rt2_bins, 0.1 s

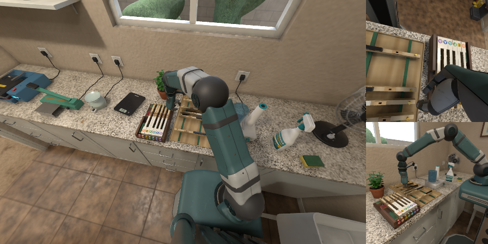R 544 316 128, 47 -37 -80, -61 51 -60, 9, tips 15 30 125, 15 64 126, 6 43 74. Base. Head 10 56. Camera 10 186 757, 55 10 -83, 17 -98 0

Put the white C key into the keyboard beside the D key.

0 131 111 128 122 147 142 233 128 128 128 128 128 128 128 128 128 128 128 128 128 128
